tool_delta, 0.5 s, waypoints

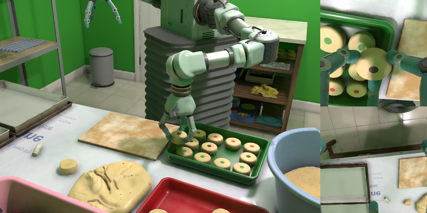R -249 315 1410, 0 100 0, 51 0 -86, 142, tips 0 -82 147, 71 41 147, -71 41 147. L 69 569 926, 0 100 0, -97 0 -23, 44, tips 0 30 146, 26 -15 146, -26 -15 146. Base. Camera 649, 1 45 89, 100 -2 0

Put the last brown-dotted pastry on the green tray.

R500500500 L544373503501499491485t500494499i494503498m507504498 B500500500
